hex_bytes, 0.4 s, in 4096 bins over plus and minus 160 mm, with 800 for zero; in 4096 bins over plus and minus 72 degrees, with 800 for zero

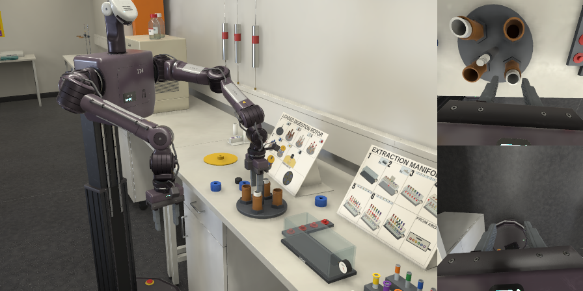R -180 668 1216, 0 100 0, -84 0 -54, 53. L 131 688 1536, 0 100 0, 35 0 -94, 44. Base. Camera 810, -1 32 95, 100 2 0

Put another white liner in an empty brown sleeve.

7F87F97FB80080080085B8403FC73E800800800993800800800
